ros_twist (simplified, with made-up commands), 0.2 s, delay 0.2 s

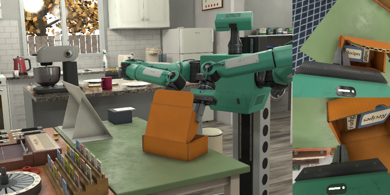R 635 -26 127, 67 4 -74, -6 100 0, 2. L 625 177 154, 53 4 -84, 7 -100 0, 2. Base. Camera 1753 1032 457, -70 -70 -15, -70 71 -4

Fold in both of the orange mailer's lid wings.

right_twist: {linear: {x: -0.024, y: -0.008, z: -0.062}, angular: {x: -0.03, y: -0.66, z: 0.11}}
right_gripper: {position: 0.005}
left_twist: {linear: {x: -0.036, y: -0.001, z: -0.055}, angular: {x: 0.11, y: -0.58, z: -0.07}}
left_gripper: {position: 0.004}
cmd_vel: {linear: {x: 0.000, y: 0.000}, angular: {z: 0.00}}
